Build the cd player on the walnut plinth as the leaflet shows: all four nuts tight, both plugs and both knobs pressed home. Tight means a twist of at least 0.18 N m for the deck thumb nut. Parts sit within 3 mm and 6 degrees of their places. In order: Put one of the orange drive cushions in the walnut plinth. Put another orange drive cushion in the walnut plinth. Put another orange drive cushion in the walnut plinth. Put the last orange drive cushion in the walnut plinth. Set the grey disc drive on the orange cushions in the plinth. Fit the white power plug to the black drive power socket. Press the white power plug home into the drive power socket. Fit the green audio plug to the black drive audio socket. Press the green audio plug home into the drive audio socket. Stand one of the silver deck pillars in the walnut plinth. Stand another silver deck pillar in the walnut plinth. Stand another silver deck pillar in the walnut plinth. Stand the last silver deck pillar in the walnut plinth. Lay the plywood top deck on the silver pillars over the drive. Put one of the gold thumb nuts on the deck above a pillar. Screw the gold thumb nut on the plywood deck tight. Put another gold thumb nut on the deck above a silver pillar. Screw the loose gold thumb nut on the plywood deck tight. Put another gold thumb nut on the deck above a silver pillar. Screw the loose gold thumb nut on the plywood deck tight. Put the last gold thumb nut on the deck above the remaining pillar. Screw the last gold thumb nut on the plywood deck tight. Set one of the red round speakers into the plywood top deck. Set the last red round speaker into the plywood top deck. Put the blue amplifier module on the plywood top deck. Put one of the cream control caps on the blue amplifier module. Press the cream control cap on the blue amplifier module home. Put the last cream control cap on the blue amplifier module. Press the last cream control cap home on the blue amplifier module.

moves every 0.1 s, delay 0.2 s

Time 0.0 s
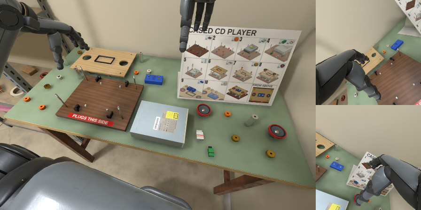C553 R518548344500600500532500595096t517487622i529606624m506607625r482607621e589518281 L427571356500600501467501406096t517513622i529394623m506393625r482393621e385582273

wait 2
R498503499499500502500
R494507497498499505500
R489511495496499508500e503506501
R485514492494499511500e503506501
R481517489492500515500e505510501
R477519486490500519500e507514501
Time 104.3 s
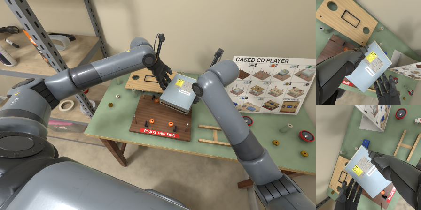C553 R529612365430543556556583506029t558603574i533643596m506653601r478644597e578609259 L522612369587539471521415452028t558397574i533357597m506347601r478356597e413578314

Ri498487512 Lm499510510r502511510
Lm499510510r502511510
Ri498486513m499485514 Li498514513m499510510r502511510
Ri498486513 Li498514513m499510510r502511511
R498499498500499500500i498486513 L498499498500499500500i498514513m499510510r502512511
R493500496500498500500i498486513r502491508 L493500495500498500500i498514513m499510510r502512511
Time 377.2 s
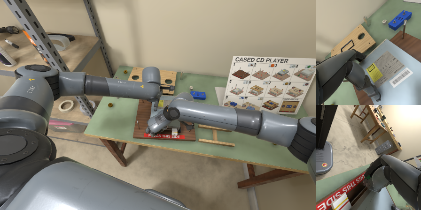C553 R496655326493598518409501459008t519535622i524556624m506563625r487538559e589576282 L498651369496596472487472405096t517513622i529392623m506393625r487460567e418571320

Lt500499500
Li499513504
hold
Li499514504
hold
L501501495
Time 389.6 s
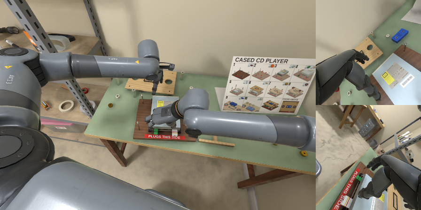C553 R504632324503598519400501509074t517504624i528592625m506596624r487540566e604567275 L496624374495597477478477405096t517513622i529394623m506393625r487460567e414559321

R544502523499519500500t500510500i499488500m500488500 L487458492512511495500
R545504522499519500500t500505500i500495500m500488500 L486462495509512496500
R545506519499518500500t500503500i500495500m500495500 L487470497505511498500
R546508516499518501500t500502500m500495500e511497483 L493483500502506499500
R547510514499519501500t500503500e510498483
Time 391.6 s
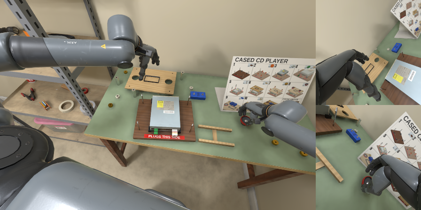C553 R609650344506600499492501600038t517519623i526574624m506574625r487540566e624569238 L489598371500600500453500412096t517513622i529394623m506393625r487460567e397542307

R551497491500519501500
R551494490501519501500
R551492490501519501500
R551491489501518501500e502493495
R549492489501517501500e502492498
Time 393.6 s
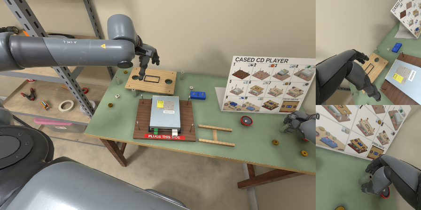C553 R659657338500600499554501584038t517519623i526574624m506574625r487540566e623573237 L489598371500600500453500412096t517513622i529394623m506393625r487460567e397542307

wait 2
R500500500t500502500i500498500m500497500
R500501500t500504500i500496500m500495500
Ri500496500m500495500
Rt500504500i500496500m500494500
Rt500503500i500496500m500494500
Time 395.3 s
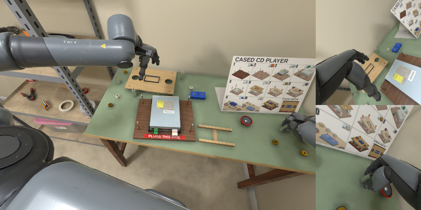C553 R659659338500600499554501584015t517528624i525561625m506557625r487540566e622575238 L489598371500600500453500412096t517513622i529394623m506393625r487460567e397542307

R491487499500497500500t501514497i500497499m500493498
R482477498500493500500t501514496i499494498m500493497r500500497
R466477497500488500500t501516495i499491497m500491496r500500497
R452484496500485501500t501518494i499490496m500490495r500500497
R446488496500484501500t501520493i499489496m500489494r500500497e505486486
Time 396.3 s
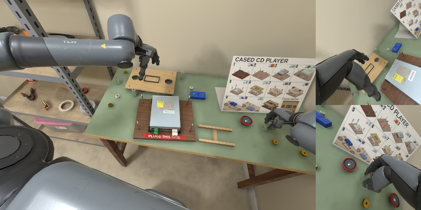C553 R627648335501600499522500598011t517531623i525561624m506556624r487540559e626565228 L489598371500600500453499412096t517513622i529394623m506393625r487460567e397542307

R444492499501491500500e499505503
R444492499501492501500m500487493r500501499e498508505
R444491499500492501500e498507507
R445491498500493500500e497509511
R446489498500492500500
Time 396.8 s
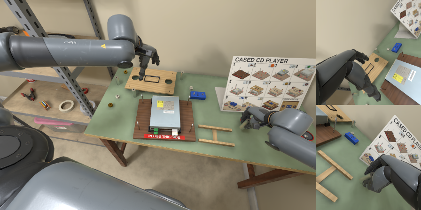C553 R597643334501600501503499600011t517531623i525561624m506556625r487541557e626567228 L489598371500600500453500412096t517513622i529394623m506393625r487460567e397542307

R446488498500491501500
R446486497500489501500
R446485496500488500500
R447483496501487500500
R448483496501487500500e493504523
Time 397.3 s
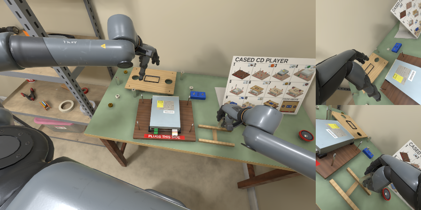C553 R567637332500600501486499599011t517531623i525561624m506556624r487542556e624572235 L489598371500600500453500412096t517513622i529394623m506393625r487460567e397542307

R454485496500488501500
R463488497500490501500
R479493498500494500500t501520493i499489496m500488494r500501500
R493497499t500515495i499491497m500490495
hold
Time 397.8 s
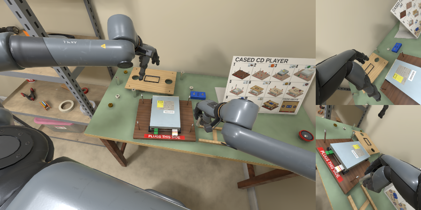C553 R542629329500600502465498594011t517531623i525561624m506556624r487542556e620575246 L489598371500600500453500412096t517513622i529394623m506393625r487460567e397542307

hold
Rt501516495
hold
R500500501
R497504502501500498500
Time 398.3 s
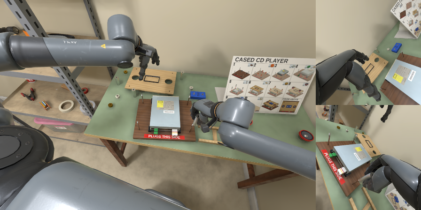C553 R540628329500600502463498593012t517530623i525561624m506556624r486543556e619575247 L489598371500600500453500412096t517513622i529394623m506393625r487460567e397542307

R494508503502499496500
R495506502
R497502502501500499500 L499500500
R500500501 L500500500
hold
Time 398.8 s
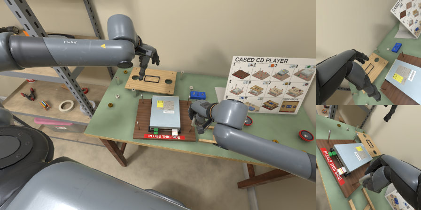C553 R538631330504600504462498593012t517530623i525561624m506556624r486543556e617577249 L489598371500600500453500412096t517513622i529394623m506393625r487460567e397542307

hold
hold
R500501500
R500502501500500499500
R500504502
R500505503
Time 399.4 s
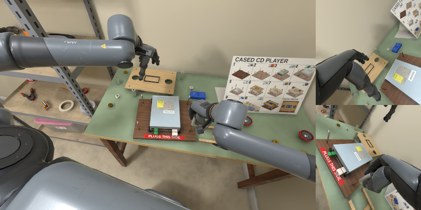C553 R538631330504600505463497593012t517530623i525561624m506556624r486543556e617578249 L489598371500600500453500412096t517513622i529394623m506393625r487460567e397542307

R501505502
R501504502
R501504501
R500503500
hold
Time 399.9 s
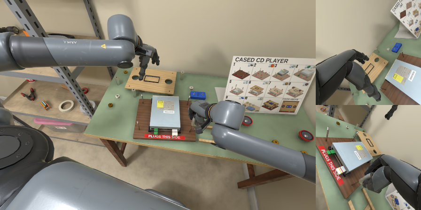C553 R538633332505600504463498593012t517530623i525561624m506556624r486543556e616579250 L489598371500600500453500412096t517513622i529394623m506393625r487460567e397542307

hold
R500500500
hold
R500502500
R500511499
R500522499
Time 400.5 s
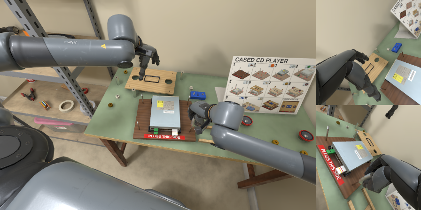C553 R538634332505600504463498593012t517530623i525561624m506556624r486543556e616579250 L489598371500600500453500412096t517513622i529394623m506393625r487460567e397542307

R500530499
R500531500e494513497
R500528499e495510498
R500521500i499492497m500489494
R500517499 L500500499
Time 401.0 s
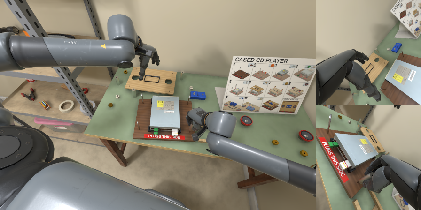C553 R538648332505600504463498593012t517530623i525561624m506556624r486543556e614585249 L489598372500600500453500412096t517513622i529394623m506393625r487460567e397542307

R500513499
R500507500
Rt501518495
Rt501521494i499491498m500488494
Rt501523492i499490497m500487493
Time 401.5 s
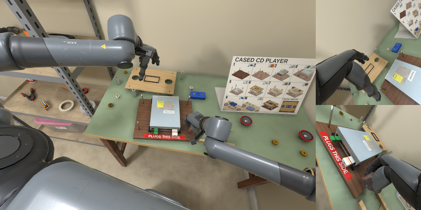C553 R538654332505600505463497593011t517530623i525561624m506555624r486543556e612589248 L489598371500600500453500412096t517513622i529394623m506393625r487460567e397542307

Rt502524492i499489497
hold
R500504500t501519494i499492497m500490495 L499502502t500495502i499507502m500503500
R500503500t500506498i500497499m500496498 L493512508500499500500t500490502i499513502m500509500
Rt500499500i500501500m500501500 L487525515t500487502i499515501m500512500
Rt500499500i500501500m500501500 L482535519500499500500t500488501i499511500m500512500
R500502499t500499500i500502500m500502500 L480539520500498500500t500490500i499509500m500512500
Rt500498500i500502500m500503500 L478540518500497500500t500491500i499511500m500512500
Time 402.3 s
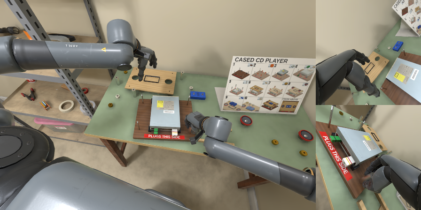C553 R538654332505600505463497593013t517529623i525561624m506556624r486543556e612589248 L486603375499600500454500411084t517504624i528406625m506401625r487460567e397544307

R501499499t500495500i501506500m500508500r500499502 L478540516500496500500t500491500i499511500m500512500
Rt500493500i501507500m500513500r500499505 L477542514500493500500t500490500i499510500m500512500
R500496500t500496500r500499505 L477541514501491500500t500491500i500505500m500511500
R500481501t501500500m500506501r500499505 L477542514501489500500t500492500i500504500m500505500
R501465501t500502500r500499505 L478541514500488500500t500498499i500504499m500502499r500500499
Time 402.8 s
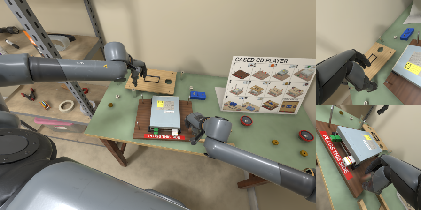C553 R538654332505600505463498593025t517523623i525567624m506564624r487542558e612589248 L474625384499600499461499408052t517489624i526422625m506419625r487460567e397552307

R506457502500502500500r500499504 L481536511500488500500t501481496i499513498m500511497r500500497
R515458504500504500500r500499503 L486527508501490500500t500498500i500501500m500502500r500500499e504515501
R529464507499508501500r500499502 L492515504501494500500t501487498i500505499m500506499r500500499e503506502
R540471510499511501500e515474491 L498505502t499507502i501494501m500495502r500500501e502502500
R545473510499513501500e513474489 Lt500505501r500500501
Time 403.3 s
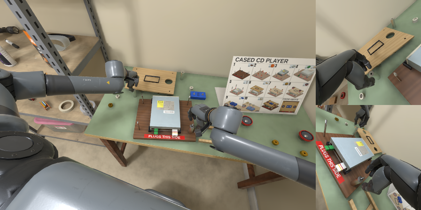C553 R541637333505600505465497594030t517523623i526570624m506570625r487541565e617581248 L463645390500600499480499402026t517474622i525432624m506431623r487460565e399563308

R544471509499514501500e512474488 Lm500496501
R543469507499513501500 Lt500503500
R542467504499512501500
R542467500499512501500
R542469495499511501500
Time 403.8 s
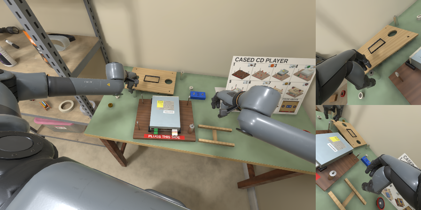C553 R564621337503600502488499599030t517524623i526570624m506570625r487540567e623566242 L463647391500600499482499402037t517480624i526427625m506426625r487460566e399563308

R543471489499509501500
R543475485499508501500
R538484483499506501500
R529492485499504501500
R517497491
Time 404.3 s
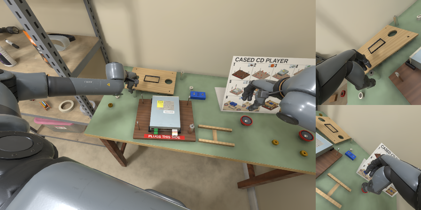C553 R587605334501600500507500600030t517524623i526570624m506570625r487540567e628552228 L463646391500600499482499402037t517480624i526426625m506426625r487460566e399563308

L499500500
R500500501
hold
hold
hold
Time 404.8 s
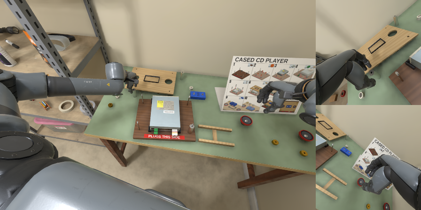C553 R595603330500600499511501599030t517524623i526570624m506570625r487540567e628546222 L462646391500600499482499402037t517480624i526426625m506426625r487460566e399563308

L501500500
hold
hold
hold
R500500499 L501512505
L502524509
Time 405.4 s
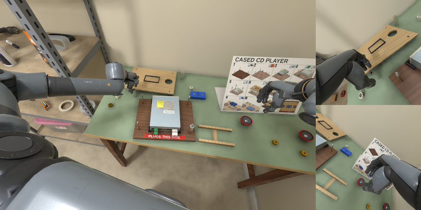C553 R595603330500600499511501599030t517524623i526570624m506570625r487540567e628546222 L463646391500600499482499402037t517480624i526426625m506426625r487460566e399563308

L502530506
L500527502
L499517499
L500505499
R500499499
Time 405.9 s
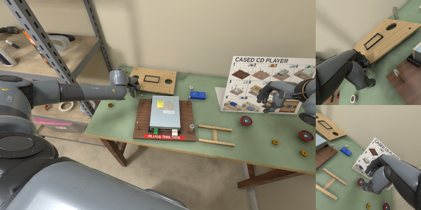C553 R595603330500600499511501599030t517524623i526570624m506570625r487540567e628546221 L463659393500600499482499402037t517480624i526426625m506426625r487460566e403571309

hold
Lt500496500i500504500m500503500
Lt500494500i499506500m500505500
L500501500m500505500
Lt500495500i499506500m500505500
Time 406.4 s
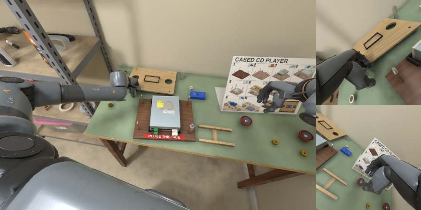C553 R595603330500600499511501599030t517524623i526570624m506570625r487540567e628546222 L463659394500600499482499402034t517479624i526428625m506427625r487460566e403572310

Lt500495500i499506500m500505500
Li499506500m500505500
Lt500496500i499506500m500505500
Lt500495500i499506500m500505500
Lt499500500i500502500m500505500
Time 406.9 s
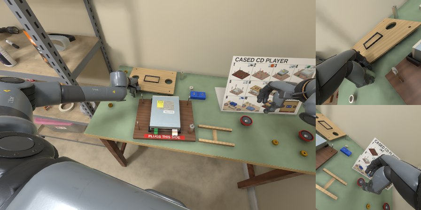C553 R595603330500600499511501599030t517524623i526570624m506570625r487540567e628546222 L463659394500600499482499402018t517471624i525437625m506435625r487460566e403572310

L500501500t500498499i500503499m500501499
Lt501488497i499507498m500504498r500500499
Lt502478493i499510496m500507496r500500497
Lt502480494m500508497
Lt502481493i499510496m500510496r500500497
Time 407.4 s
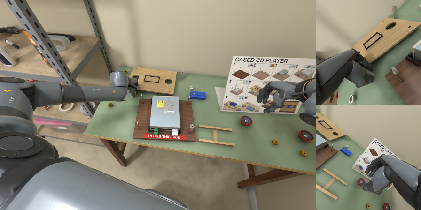C553 R595603330500600499511501599030t517524623i526570624m506570625r487540567e628546222 L463660394500600499482499402013t517470624i525441625m506438624r487460566e404572310

Lt502481494r500500497
L500498499t503480493
L501487497500499500500i499510497m500511496r500500497
L504475494500497500500t503479493r500500497
L508468485501494500500m500512495
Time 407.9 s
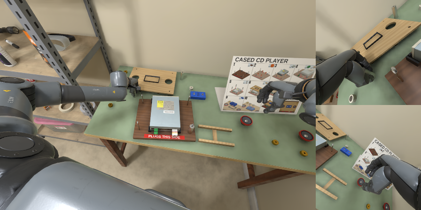C553 R595603330500600499511501599030t517524623i526570624m506570625r487540567e628546222 L463659393500600499482499402011t517468623i524442624m506438624r487460561e403572309

L512467476501491500500t502479492i499510496m500513494r500499498e490485495
L513466473501493500500t502477491i499510496m500515493r500499498e490482495
L513464474502497500500e490480495
L516466475501503500500r500499499
L519469476500508500500
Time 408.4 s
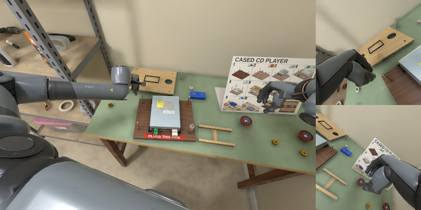C553 R595603330500600499511501599030t517524623i526570624m506570625r487540567e628546222 L469642383500600501493501400009t517466623i524444624m506437625r487459558e398565307

L519474480500510500500
L516481484500509500500
L509490491500505500500
hold
hold
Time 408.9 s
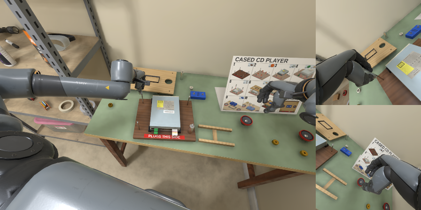C553 R595603330500600499511501599030t517524623i526570624m506570625r487540567e628546222 L478628372500600503480503402008t517466623i524445624m506437625r487458557e395556305

hold
L500499500
hold
hold
L500500500
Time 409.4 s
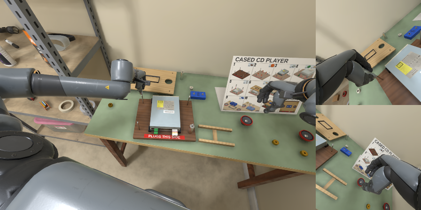C553 R595603330500600499511501599030t517524623i526570624m506570625r487540567e628546222 L478628372500600503479503402008t517466623i524445624m506437625r487458557e395556305

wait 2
L504506502501500502500
L507511505502500504500
L506508504502500504500i499508497m500516492r500499499
L502503502
hold
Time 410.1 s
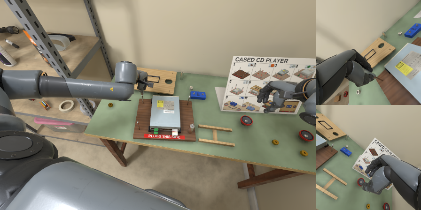C553 R595603330500600499511501599030t517524623i526570624m506570625r487540567e628546222 L480630374497600504479504402008t517466623i524445624m506437625r487458557e397559307

hold
hold
hold
L500500501
L499501501500500499500
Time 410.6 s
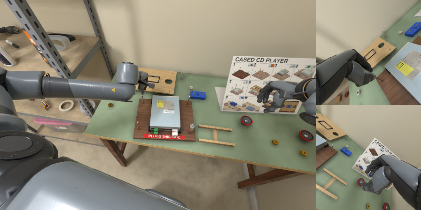C553 R595603330500600499511501599030t517524623i526570624m506570625r487540567e628546222 L480631374496600505479504402008t517466623i524445624m506438625r486457556e398560308

L498503502
L497504502
L498505502
L499505502
L500504501
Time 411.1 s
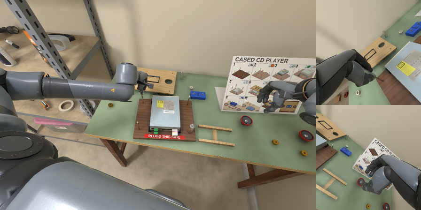C553 R595603330500600499511501599030t517524623i526570624m506570625r487540567e628546222 L479632375497600505479504402008t517466623i524445624m506438625r486457556e398560307

L500503500
L500501500
hold
hold
L500511500
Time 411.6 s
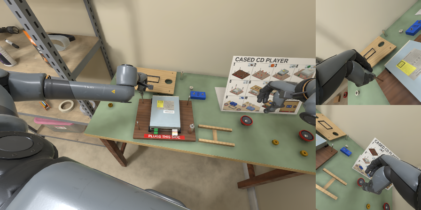C553 R595603330500600499511501599030t517524623i526570624m506570625r487540567e628546222 L479634375497600505479504402008t517466623i524445624m506438625r486457556e398562307

L501524500
L501531499
L500531499
L500527499
L501522499e505510501
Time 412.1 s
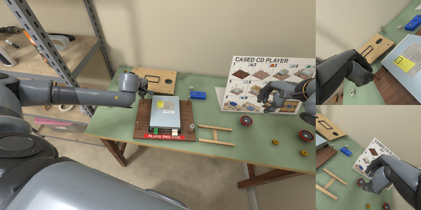C553 R595603330500600499511501599030t517524623i526570624m506570625r487540567e628546222 L479644375497600505479504402008t517466623i524445624m506438625r486457556e399567308

L501516499
L501513499
L501508499i500507497m500517491
hold
hold
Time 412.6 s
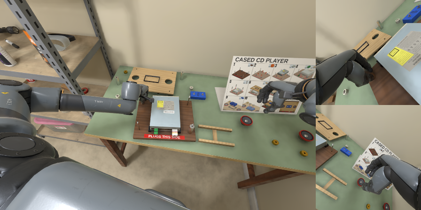C553 R595603330500600499511501599030t517524623i526570624m506570625r487540567e628546222 L479654375497600505479504402008t517466623i524445624m506438625r486457556e402573308

Lt501488496i500503499m500509496
Lt500501500i500500501m500501500
L500499499i500499500m500499500
Lt500502500i500499500m500499500
Lt500502500i500498500m500499500
L500499500t500503500i500497500m500498500
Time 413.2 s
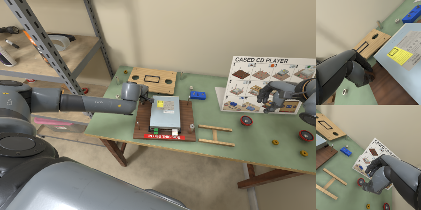C553 R595603330500600499511501599030t517524623i526570624m506570625r487540567e628546222 L479654375497600505479504402011t517468623i524444624m506435625r486457556e402573308

Lt500508500i501486500m500492499r500501504
R499500500 L499496500t500511500i502484500m500487499r500503506
L499483500m500491499r500502507
L499468501m500498500r500501506
L498461503500499500500r500500505
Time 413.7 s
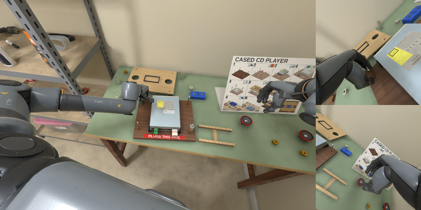C553 R595603330500600499511501599030t517524623i526570624m506570625r487540567e628546222 L479653375497600505479504402032t517477623i526430624m506425624r487459560e402573308

L493462508500496500500
L483479520499491500500e498485502
L474498532499486500500e504496505
R500500501 L470508538499484500500e507503506
L470510539499483499500
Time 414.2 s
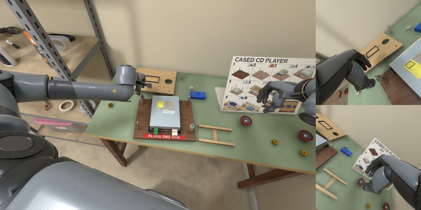C553 R595603330500600499511501599030t517524623i526570624m506570625r487540567e628546222 L473637381497600504489504401037t517480623i526427624m506426624r487460566e398564308

R501500500 L470510538499483499500
L470511536499483499500i500499500
L469509535500483499500
L467508535500484499500
L465506534500485499500e514504510
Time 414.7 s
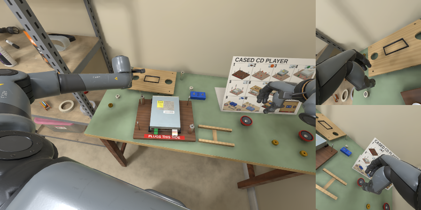C553 R595603330500600499511501599030t517524623i526570624m506570625r487540567e628546222 L457643401498600500521501402038t517480623i526426624m506426624r487460566e404568312

L464504531500485499500
L468503525500487499500
L475504518500491500500
L486503510500495500500
L495501504
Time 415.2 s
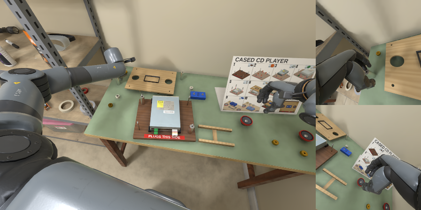C553 R595603330500600499511501599030t517524623i526570624m506570625r487540567e628546222 L439646417500600499546499411038t517480623i526426624m506426624r487460566e411571316

hold
hold
hold
hold
L493507501
L487514503
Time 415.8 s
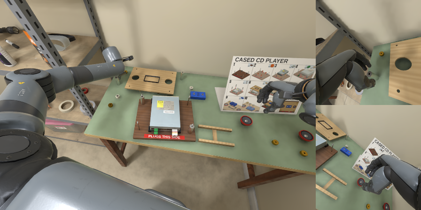C553 R595603330500600499511501599030t517524623i526570624m506570625r487540567e628546222 L436646419501600499548499412038t517480623i526426624m506426624r487460566e413572317

L490520502
L497522501
L500521500
L501518500
L500510499
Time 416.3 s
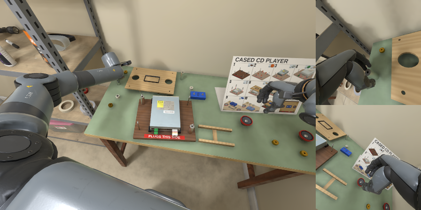C553 R595603330500600499511501599030t517524623i526570624m506570625r487540567e628546222 L433655420501600499548499412038t517480623i526426624m506426624r487460566e416576317

L500503499
L499500500
hold
Lt500498500i500502500m500502500
L501500500t500496500i500504500m500505500
